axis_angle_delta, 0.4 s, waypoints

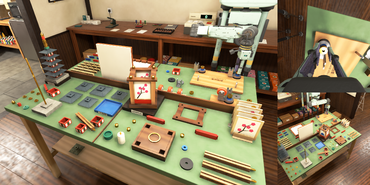R 573 28 75, 0 0 -100, 98 19 0, 23. Base. Camera 1796 -99 642, -74 -38 -56, -43 90 -5

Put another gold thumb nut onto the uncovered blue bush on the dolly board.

rotation: 0.00 0.00 -1.00 49.0; gripper: 1.4
base: 0.0 0.0 0.0
